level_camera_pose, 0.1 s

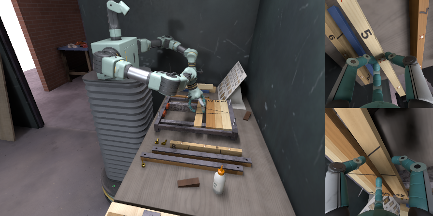R 229 566 1021, 35 93 -8, -26 18 95, 68, tips 0 -43 146, 36 21 146, -36 21 146. L 227 556 1449, 0 100 0, -14 0 -99, 14, tips 0 23 147, 8 -9 142, -4 -9 143. Base. Camera 663, -1 48 88, 100 3 0
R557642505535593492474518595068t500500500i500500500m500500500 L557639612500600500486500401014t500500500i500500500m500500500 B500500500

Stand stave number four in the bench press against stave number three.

R562642504537593491474519595072t500499500i502501500m498501500 L557639612500600500486500401000t500481492i491510494m511513491
